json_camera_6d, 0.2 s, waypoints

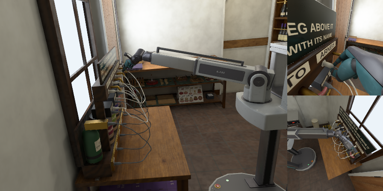R -158 -196 1651, -54 75 38, -10 -50 86, 0, tips 16 42 121, 16 65 122, 6 36 82, -8 28 70, -17 30 62. Base. Camera 798, -8 -94 -34
{"arm": {"position": [-0.158, -0.196, 1.651], "rotation": [-0.835, -0.430, -0.344, -0.097, -0.500, 0.861], "gripper": 0.000, "thumb": [0.016, 0.042, 0.121], "index": [0.016, 0.065, 0.122], "middle": [0.006, 0.036, 0.082], "ring": [-0.008, 0.028, 0.070], "little": [-0.017, 0.030, 0.062]}, "base": [0.000, 0.000, 0.000]}

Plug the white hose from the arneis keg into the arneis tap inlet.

{"arm": {"position": [-0.154, -0.198, 1.650], "rotation": [-0.834, -0.429, -0.347, -0.100, -0.500, 0.860], "gripper": 0.020, "thumb": [0.015, 0.020, 0.122], "index": [0.015, 0.075, 0.123], "middle": [0.006, 0.037, 0.086], "ring": [-0.008, 0.030, 0.074], "little": [-0.018, 0.032, 0.070]}, "base": [0.000, 0.000, 0.000]}
